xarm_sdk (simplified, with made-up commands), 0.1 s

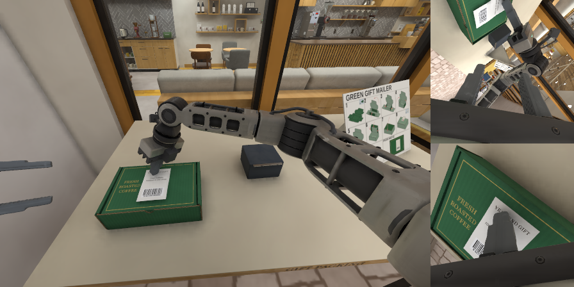R 509 42 93, 8 41 -91, 56 -77 -30, 0. L 383 196 236, 27 -89 -38, 63 -14 76, 49. Base. Head -18 37. Camera 122 -27 452, 76 -25 -60, -31 -95 0
right.set_servo_cartesian([509.2, 41.8, 92.7, -161.7, -17.3, 30.3])
right.set_gripper_position(0)
left.set_servo_cartesian([383.4, 196.0, 235.8, 116.4, 31.5, 31.4])
left.set_gripper_position(381)
base.move(0.0, 0.0, 0.0)
head.move(-18.0, 36.8)

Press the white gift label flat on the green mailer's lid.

right.set_servo_cartesian([509.5, 42.7, 89.8, -161.6, -17.3, 30.3])
left.set_servo_cartesian([384.2, 196.4, 234.8, 116.4, 31.6, 31.4])
base.move(-0.1, 0.0, 0.0)
